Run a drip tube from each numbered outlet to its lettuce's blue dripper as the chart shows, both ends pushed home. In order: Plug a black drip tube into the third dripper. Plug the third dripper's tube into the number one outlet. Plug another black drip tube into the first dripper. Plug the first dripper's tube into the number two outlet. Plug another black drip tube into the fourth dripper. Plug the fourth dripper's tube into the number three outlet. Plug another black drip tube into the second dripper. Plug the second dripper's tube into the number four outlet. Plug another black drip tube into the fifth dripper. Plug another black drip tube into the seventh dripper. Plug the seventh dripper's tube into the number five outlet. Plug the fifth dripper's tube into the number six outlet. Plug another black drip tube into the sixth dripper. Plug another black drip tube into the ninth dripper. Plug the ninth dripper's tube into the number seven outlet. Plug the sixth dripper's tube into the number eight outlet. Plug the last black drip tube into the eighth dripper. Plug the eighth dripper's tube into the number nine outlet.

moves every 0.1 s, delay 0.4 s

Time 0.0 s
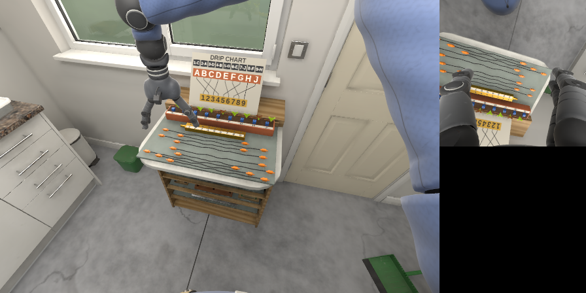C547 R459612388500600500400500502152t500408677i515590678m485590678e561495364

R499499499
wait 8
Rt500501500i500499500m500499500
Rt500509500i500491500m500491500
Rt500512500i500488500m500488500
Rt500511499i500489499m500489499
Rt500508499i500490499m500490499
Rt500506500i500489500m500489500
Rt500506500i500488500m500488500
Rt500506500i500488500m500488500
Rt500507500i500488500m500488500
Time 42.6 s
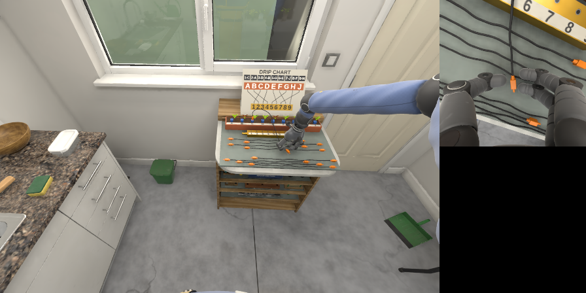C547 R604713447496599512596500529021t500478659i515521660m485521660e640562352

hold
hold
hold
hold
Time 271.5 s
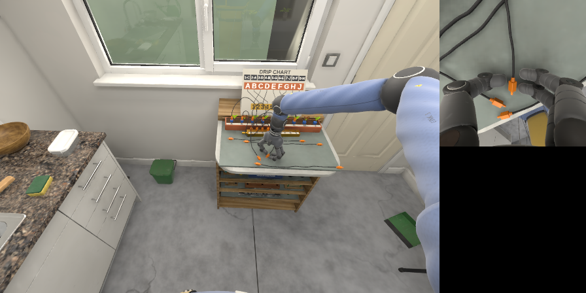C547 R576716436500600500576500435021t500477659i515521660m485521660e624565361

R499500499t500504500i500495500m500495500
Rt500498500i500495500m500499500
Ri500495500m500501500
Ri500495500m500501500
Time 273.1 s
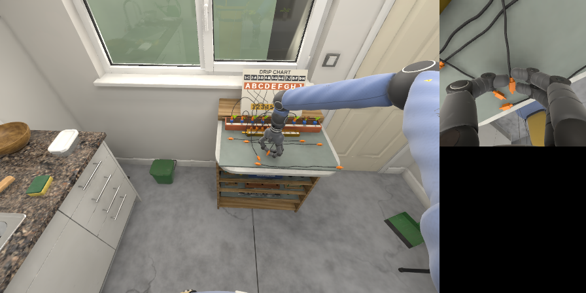C547 R575709436500600501576500435005t500483658i515505659m485516659e626562360

Rm500493497
hold
Rt500508496i500494497
hold
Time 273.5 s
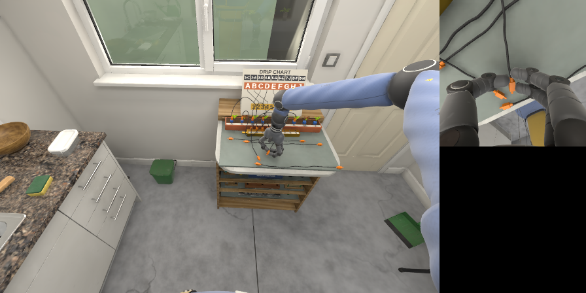C547 R575709436500600500576500435004t500483658i515505660m485515660e626561360

R499496499t500509496m500492497
R499491499503499498500t500509495i500493496
R499482498507498496500
R499469497512497494500t500510495
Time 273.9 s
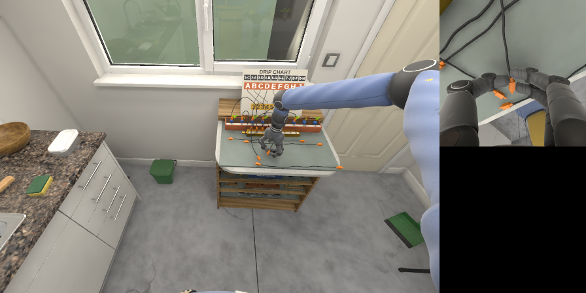C547 R575709436500600500576500435004t500483658i515505660m485515660e626561360

R499457497516496491500m500491496
R499448498520495488500e512465492
R499446501522493488500t500510494i500492496e511468492
R502448509522491489500e519485487
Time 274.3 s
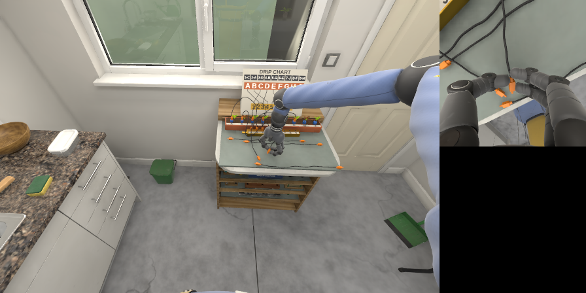C547 R576704436504600507578502437003t500484659i515504660m485515660e628558359

R505453517521489490500e521492485
R509459528521486491500
R510466537520483492500e529505479
R513478542517482494500e533517477
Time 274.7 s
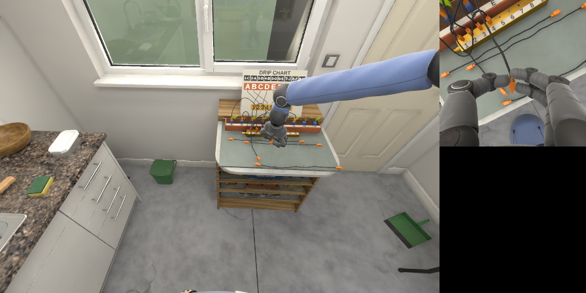C547 R576683438517591538584507446003t500484659i515504660m485515660e635544355

R516489546514483496500e528519479
R517499549510483498500e523526482
R516510549509482499500
R514522545510482500500
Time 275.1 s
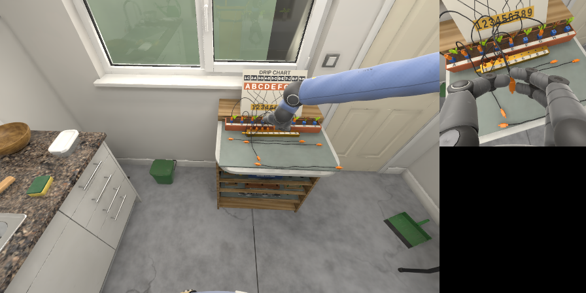C547 R580666452516574565594508468003t500484659i515504660m485515660e645541348

R511531538512484501500
R508539526516487502500
R506544516519490502500
R504545508521493503500
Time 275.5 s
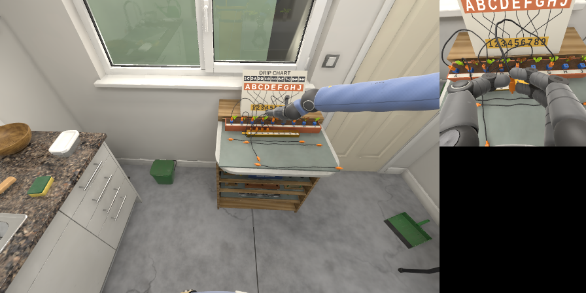C547 R586669473500564577599508493003t500484659i515504660m485515660e653550342

R502541504522496504500
R501535502519498503500
R500527503515499502500
R500517503509500501500
